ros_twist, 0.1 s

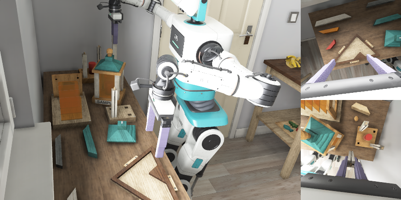R 390 -382 273, -1 1 -100, 14 -99 -1, 23. L 344 499 235, 6 0 -100, 2 -100 0, 128. Base. Camera 553 1229 816, -21 -84 -49, -98 20 8

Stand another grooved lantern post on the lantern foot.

right_twist: {linear: {x: 0.156, y: -0.107, z: -0.125}, angular: {x: 0.00, y: 0.00, z: 0.00}}
right_gripper: {position: 0.000}
left_twist: {linear: {x: 0.000, y: 0.000, z: 0.000}, angular: {x: 0.00, y: 0.00, z: 0.00}}
left_gripper: {position: 0.128}
cmd_vel: {linear: {x: 0.000, y: 0.000}, angular: {z: 0.00}}
